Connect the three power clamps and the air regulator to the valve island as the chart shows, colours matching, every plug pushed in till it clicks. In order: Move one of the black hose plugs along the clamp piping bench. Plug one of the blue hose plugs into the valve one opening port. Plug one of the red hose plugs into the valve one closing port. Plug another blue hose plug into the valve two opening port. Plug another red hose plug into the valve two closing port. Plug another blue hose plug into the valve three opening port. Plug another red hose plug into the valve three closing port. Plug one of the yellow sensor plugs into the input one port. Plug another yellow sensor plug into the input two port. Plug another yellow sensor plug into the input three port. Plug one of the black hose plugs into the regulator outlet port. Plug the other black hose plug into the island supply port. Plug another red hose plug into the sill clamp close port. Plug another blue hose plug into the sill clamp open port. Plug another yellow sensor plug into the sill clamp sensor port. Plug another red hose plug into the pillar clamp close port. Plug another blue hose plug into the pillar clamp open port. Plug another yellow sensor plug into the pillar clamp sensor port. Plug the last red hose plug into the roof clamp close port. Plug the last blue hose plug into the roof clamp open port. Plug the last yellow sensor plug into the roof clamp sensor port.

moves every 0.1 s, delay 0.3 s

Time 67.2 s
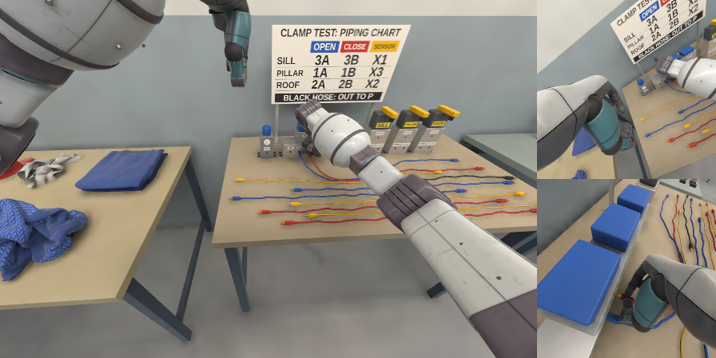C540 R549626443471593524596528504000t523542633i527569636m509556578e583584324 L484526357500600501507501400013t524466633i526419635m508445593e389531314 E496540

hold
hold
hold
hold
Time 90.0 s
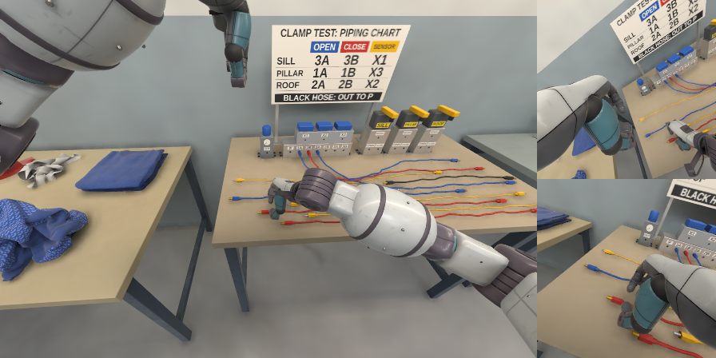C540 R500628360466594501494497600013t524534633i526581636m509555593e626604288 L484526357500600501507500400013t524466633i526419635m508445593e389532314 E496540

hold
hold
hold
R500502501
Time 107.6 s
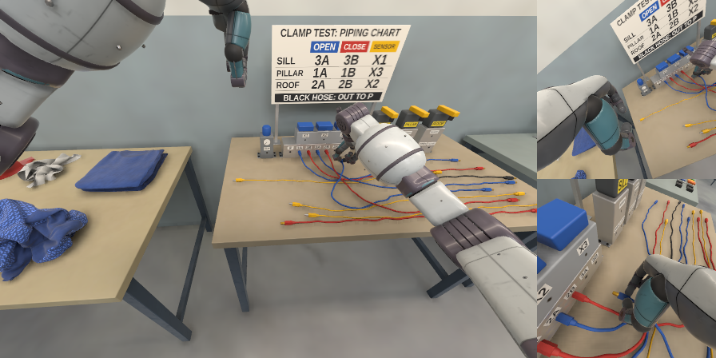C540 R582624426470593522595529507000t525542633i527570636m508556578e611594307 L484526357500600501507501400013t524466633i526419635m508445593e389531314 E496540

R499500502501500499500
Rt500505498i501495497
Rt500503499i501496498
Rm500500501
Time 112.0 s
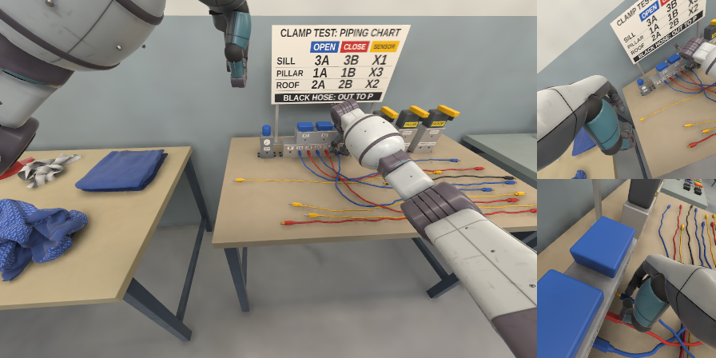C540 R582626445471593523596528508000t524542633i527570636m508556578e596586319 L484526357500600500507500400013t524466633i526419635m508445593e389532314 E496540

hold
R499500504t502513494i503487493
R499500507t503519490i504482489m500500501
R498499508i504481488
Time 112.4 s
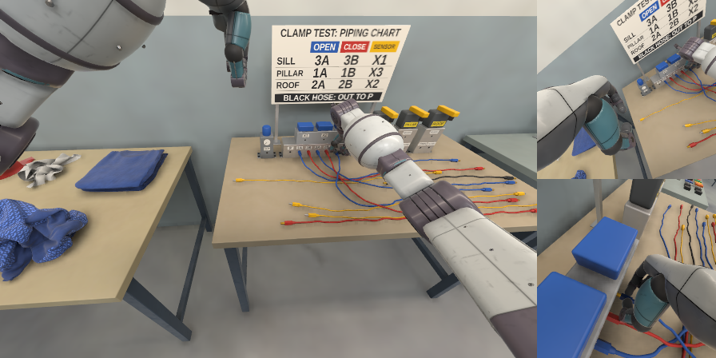C540 R582626446471593523596528508000t524542633i527570636m508556578e596585319 L484526357500600501507501400013t524466633i526419635m508445593e389532314 E496540

R498499508t503520489i503480487
R499499507
R499499508
R498499507
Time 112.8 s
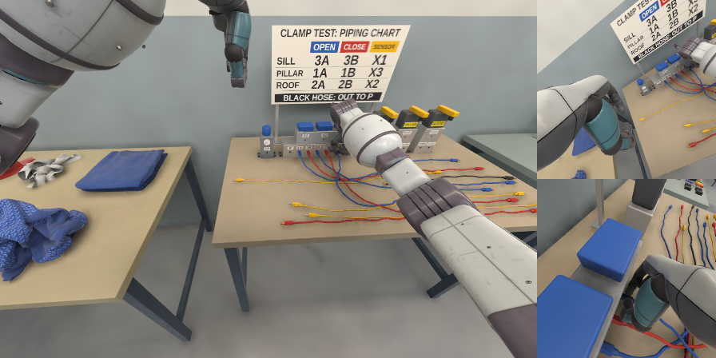C540 R582626448471593523596528507000t523543633i527570637m508556579e594584320 L484526357500600501507501400013t524466633i526419635m508445593e389532314 E496540

R498499507
hold
hold
hold
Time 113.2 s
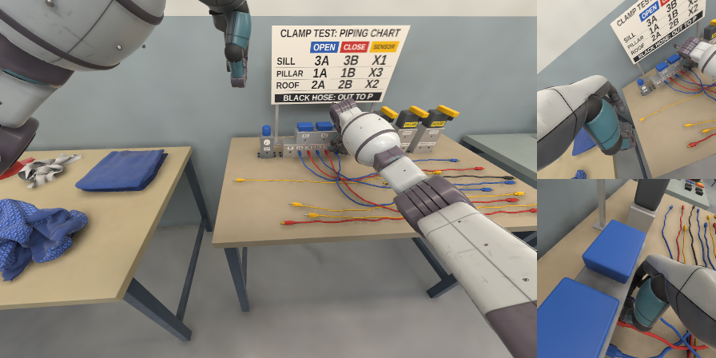C540 R582626449471593523596528507000t522544633i528570637m508556579e592583322 L484526357500600501507501400013t524466633i526419635m508445593e389532314 E496540

R499499505t503510495i502489494
R499499504t501500500i500499500
R499499503t500499500i500501500
R499498501
R501494496t500499500i500501500e509497498
R503487491500499501500t500498500i500501499e515499495
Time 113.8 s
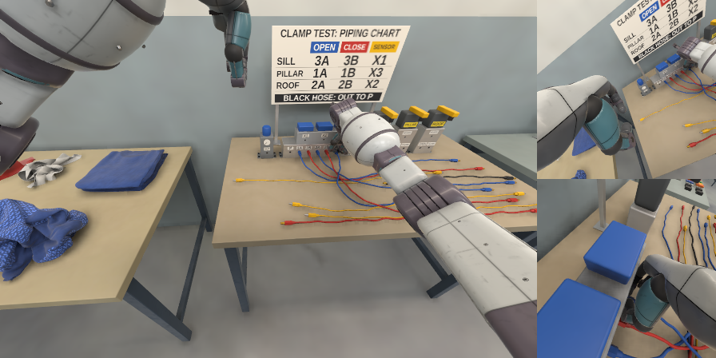C540 R582626449471593523596528507000t521543633i528571637m508556579e592583322 L484526357500600501507501400013t524466633i526419635m508445593e389532314 E496540

R503480479500496500500t500495500i499504499m500500501e526506487
R499480467501493500500t502492500i499509498m500499506e535514478
R494483457502488499500t502491501i499509499m500498509
R487488452503484499500t502495500m500498509
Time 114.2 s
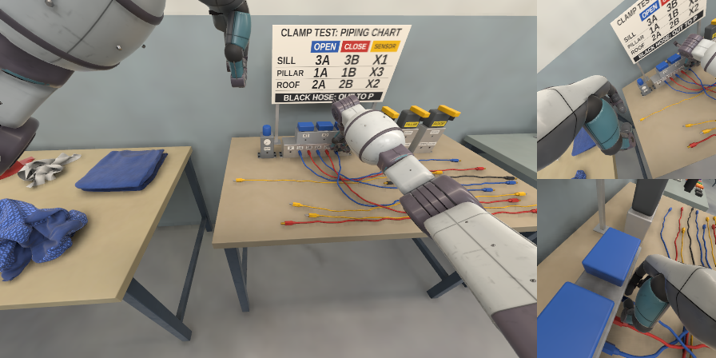C540 R583622447470593523595529508002t522542633i527572637m508556579e595582320 L484526357500600500507500400013t524466633i526419635m508445593e389531313 E496540

R481494451503481499500t501499500i499502500m500500507
R479496453503480499500e536514467
R479498456503480499500m500501503e533509469
R480499458503481499500e530507471
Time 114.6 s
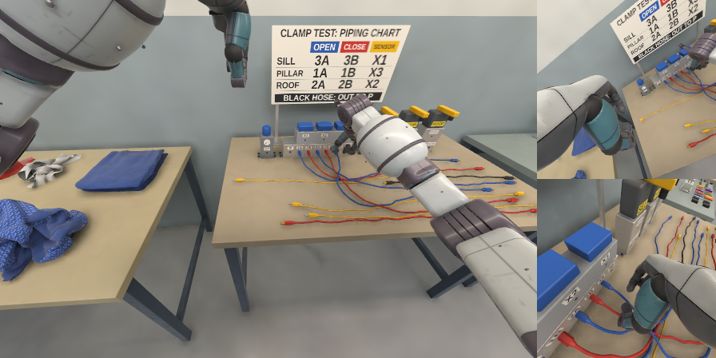C540 R579616429469592522593525526014t524533634i526582636m508554589e611590309 L484526357500600500507500400013t524466633i526419635m508445593e389532314 E496540

R480500460503481499500m500500501e527506472
R480500461503480499500e525503473
R480500463503480499500e524501474
R481501463503480499500
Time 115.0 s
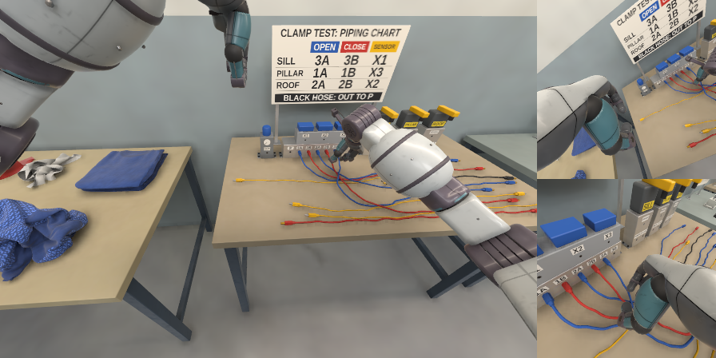C540 R570615411466592519583520552014t524534633i526582636m508555592e625594296 L484526357500600500507500400013t524466633i526419635m508445593e389532314 E496540

R481501463503480499500
R480500463503480499500
R480501463504480499500
R480502462504481499500
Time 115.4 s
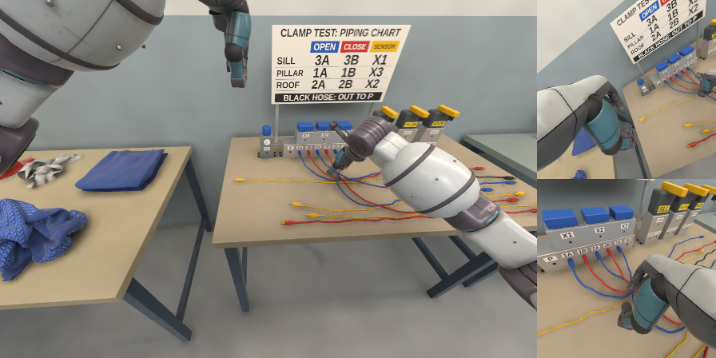C540 R562615395465592514566514574014t524534633i526582636m508555593e635595285 L484526357500600500507500400013t524466633i526419635m508445593e389532314 E496540

R479503462503481499500e519493477
R477503462503480499500e517491480
R475504462503480499500
R473506461504480499500
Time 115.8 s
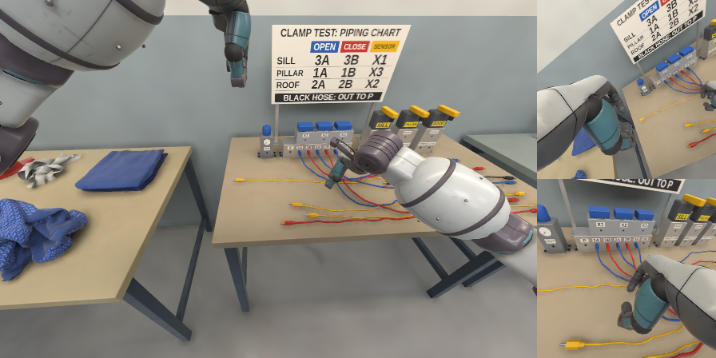C540 R554615379464593510544508589014t524534633i526582636m508555593e643595275 L484526357500600500507500400013t524466633i526419635m508445593e389532314 E496540

R470508461504481500500
R468510461503481499500
R466513467503483499500
R466516474503486500500
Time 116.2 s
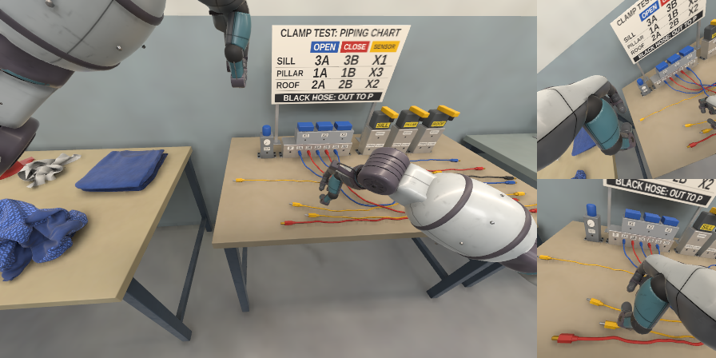C540 R543617363465593505518501598014t524534633i526582636m508555593e648592267 L484526357500600500507500400013t524466633i526419635m508445593e389532314 E496540

R471516484501490500500e492512504
R478513492500495500500e491510507
R488507498500498500500
hold
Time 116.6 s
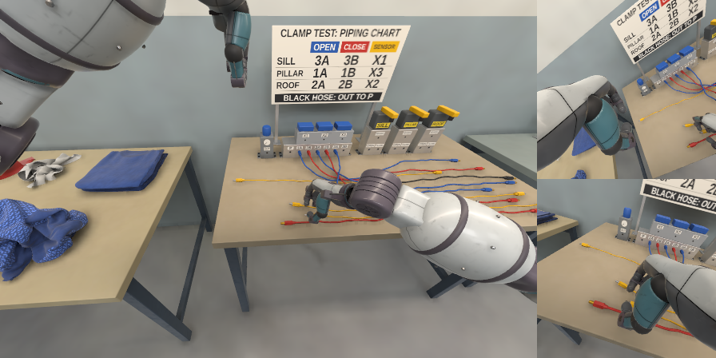C540 R529622351465594502496497600014t524534633i526582636m508555593e648596265 L484526357500600500507500400013t524466633i526419635m508445593e389532314 E496540

hold
hold
hold
hold
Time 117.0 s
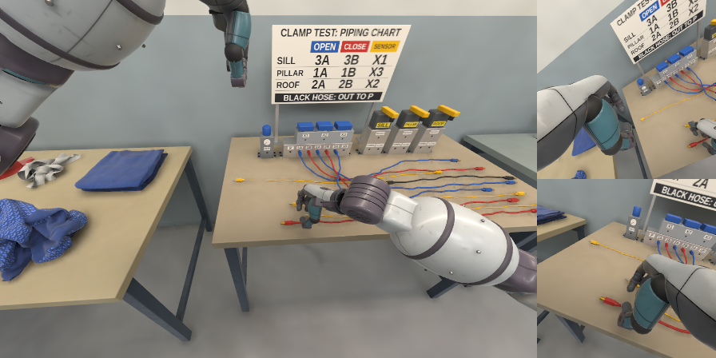C540 R525625349466594501493497600014t524534633i526582636m508555593e645598266 L484526357500600500507500400013t524466633i526419635m508445593e389531313 E496540

R492503498
R484507496
R481514494500501500500
R484519495
R489520497500501500500
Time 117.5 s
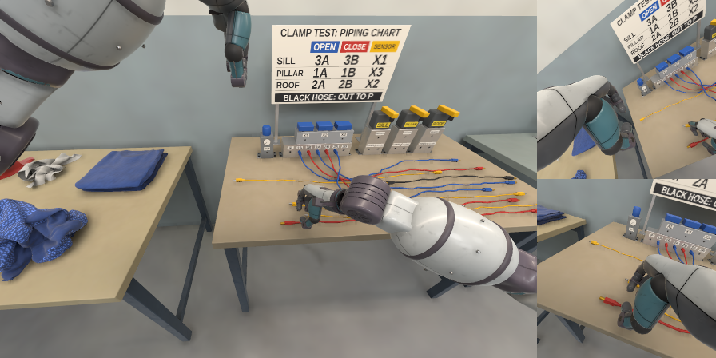C540 R524625349465594501493497600014t524534633i526582636m508555593e645599267 L484526357500600500507500400013t524466633i526419635m508445593e389532314 E496540

R495516499
R499509499
R500503499
hold
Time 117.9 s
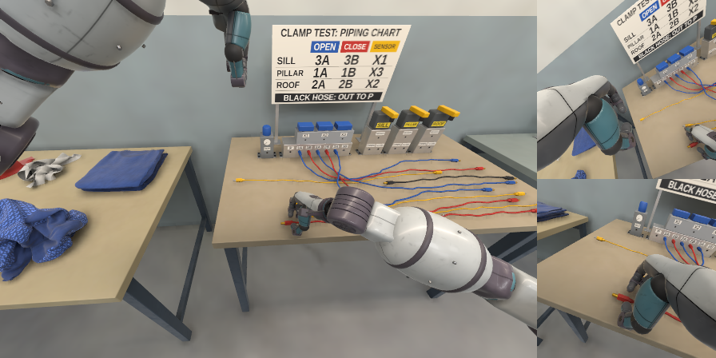C540 R518632347466594501494497600014t524534633i526582636m508555593e640606268 L484526357500600500507500400013t524466633i526419635m508445593e389531313 E496540

hold
R500502500
R500503500
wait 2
R500503501t500500501
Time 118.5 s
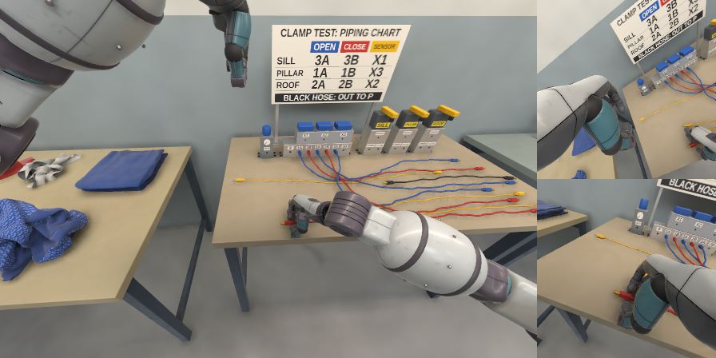C540 R518634347465594501494497600013t524535633i526582636m508555593e639607267 L484526357500600501507500400013t524466633i526419635m508445593e389532314 E496540

hold
Rt499501501i500498500
Rt500504501i501495500
Rt500504500i501494499
Ri501494500
Rt499502500i500495500
Ri500495500
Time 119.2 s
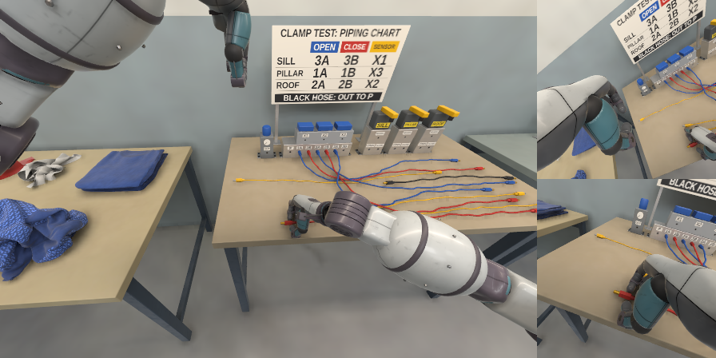C540 R518634347466594501494497600011t525535633i526580636m508555593e639607267 L484526357500600501507501400013t524466633i526419635m508445593e389532314 E496540

Rt499502501i501495500
Rt499503501i501495500
Rt499499501i500499500
Rt499502499i500498498m500500499
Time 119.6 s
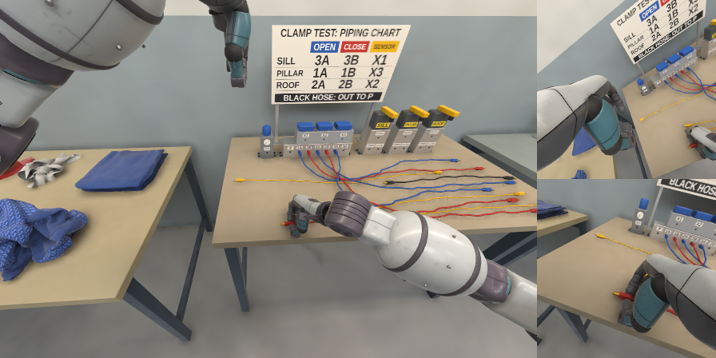C540 R518634347465594501494497600004t525539633i527573636m508555593e639607267 L484526357500600501507501400013t524466633i526419635m508445593e389532314 E496540

R500502501m500500497
R501494504500501500500t500504499i501496498m500499496
R503486509500502500500m500500496
R508480520499506501500m500500496
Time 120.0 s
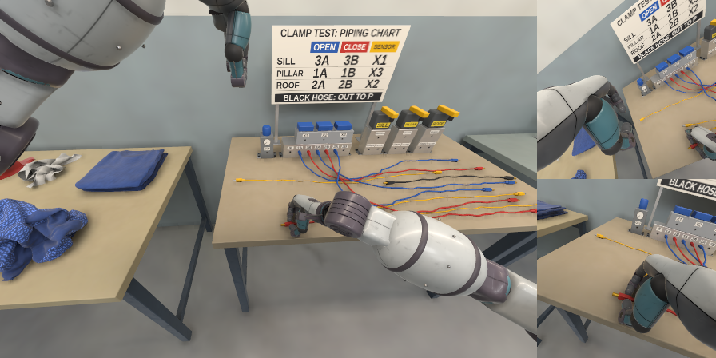C540 R518634347465594501494497600003t525539633i527571636m508555592e639607267 L484526357500600501507501400013t524466633i526419635m508445593e389532314 E496540

R514478532498511501500t500504499i500496499m500500497e495492517
R519480542497515501500i500497499m500500496
R522484546496517502500m500500496
R523489546496519502500i501496498m500500496
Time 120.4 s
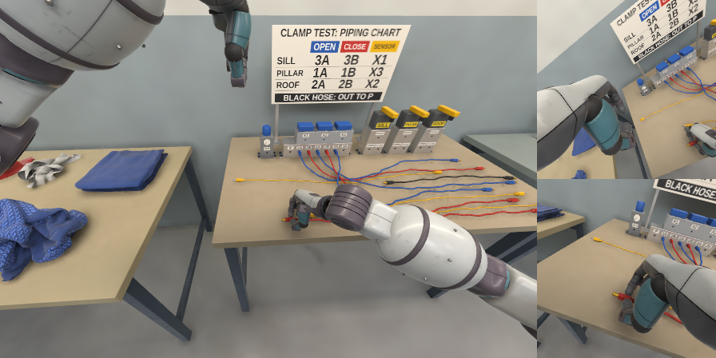C540 R519630351465594502498497600001t525541633i528570635m509554588e638606270 L484526357500600501507500400013t524466633i526419635m508445593e389531314 E496540

R523491544496519501500t501505498i501495498m500500496
R523493542496520501500t501506498m500501497e485499520
R523494540496520501500t501506497i501494497e486498519
R524495538497520501500t500507497i501493496m500501498e486498518
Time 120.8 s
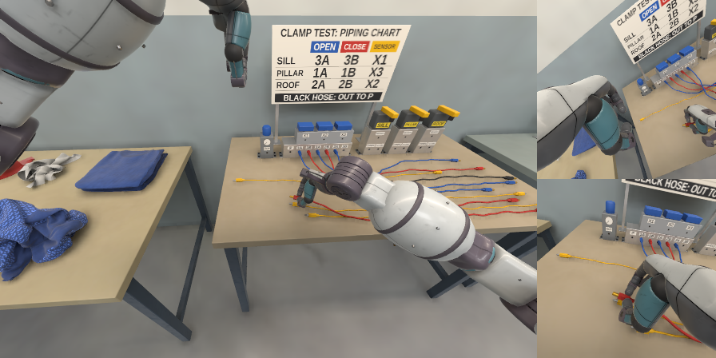C540 R528623369463593505522503598000t525541633i527569635m509555583e634605277 L484526357500600501507501400013t524466633i526419635m508445593e389531313 E496540

R525496536497520501500
R527496534496520501500
R529497533496519501500t501507497
R531497530496519501500
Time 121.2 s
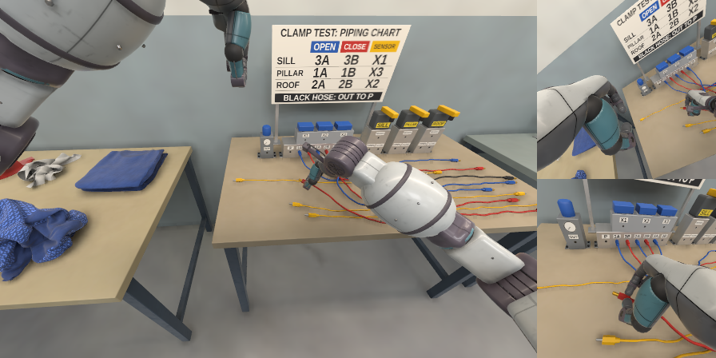C540 R537620386463592509548510587000t525542633i527569636m509556580e628604285 L484526357500600501507501400013t524466633i526419635m508445593e389531314 E496540

R533498528496520501500
R536498526497520501500e493493512
R538500524496520501500e495492510
R541499521496520501500e496492509
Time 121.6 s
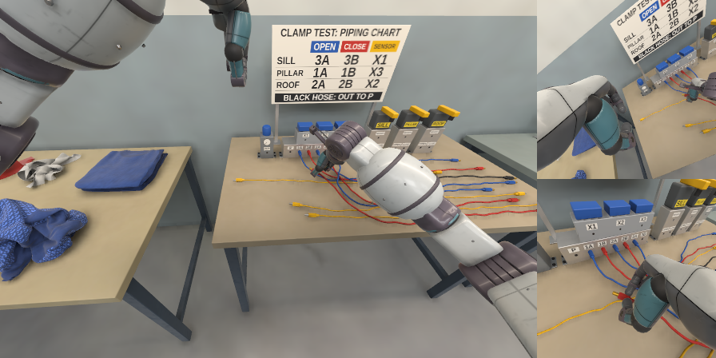C540 R549619400463592513569517570000t525542633i527569636m509556579e623603291 L484526357500600501507501400013t524466633i526419635m508445593e389531313 E496540

R542500519496519501500e495493509
R545502518496519500500e496493508
R547504519496519500500e496492509
R547508523496519501500e493491511
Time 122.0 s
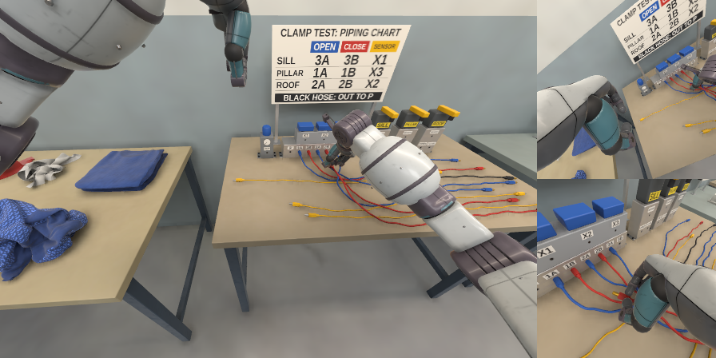C540 R565618410465592518585523547000t525542633i527569636m509556579e620600296 L484526357500600501507501400013t524466633i526419635m508445593e389531314 E496540

R544512527497518501500e489490515
R533515531497515500500
R521517532498511500500
R508513529
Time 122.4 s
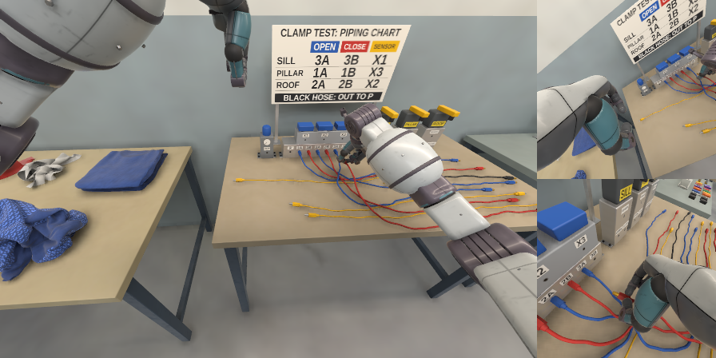C540 R584620418468593521594527521000t525542633i527569636m509556579e618597300 L484526357500600501507501400013t524466633i526419635m508445593e389532314 E496540

R502507522501502499500
R500502512
hold
Rt500506498i501494497
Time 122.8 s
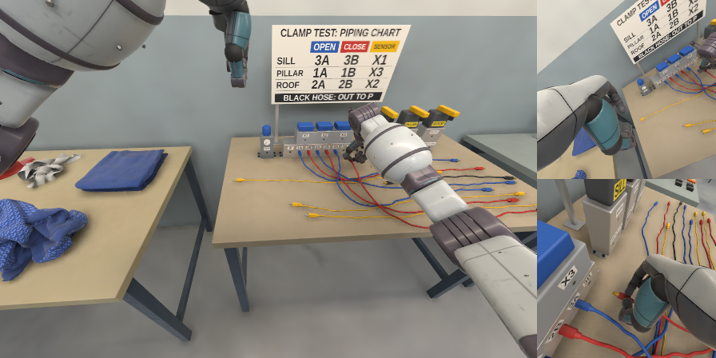C540 R595626431470593522595530505000t525542633i527569636m509556579e610593308 L484526357500600501507501400013t524466633i526419635m508445593e389531313 E496540

Rt500504499i501496498
Rt500503499i501497498m500500501
hold
hold
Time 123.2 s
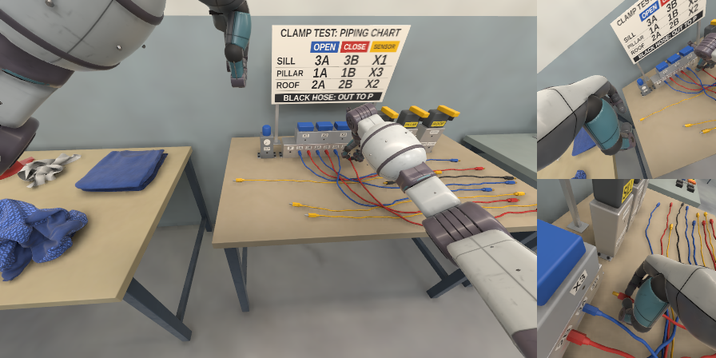C540 R595627434471593523596529504000t525542633i527569636m509556579e608592310 L484526357500600501507501400013t524466633i526419635m508445593e389532314 E496540

R500500500m500500501
hold
hold
R500499506500499500500
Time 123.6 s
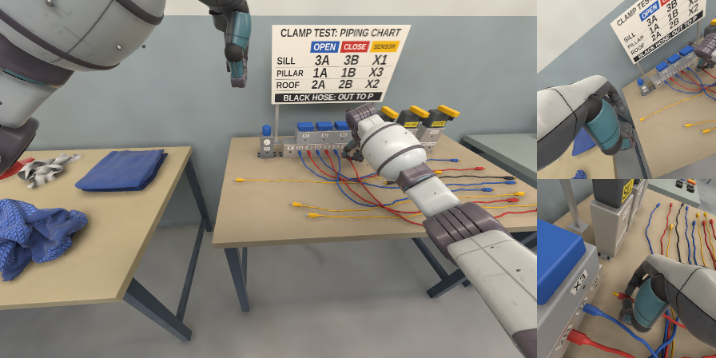C540 R595627434471593523596529505001t525542633i528570636m509556580e608592310 L484526357500600500507500400013t524466633i526419635m508445593e389532314 E496540

R499499512500498500500
R498498517
R498500519
R498500516i500496498
R499499512t501504498i501495498m500500499
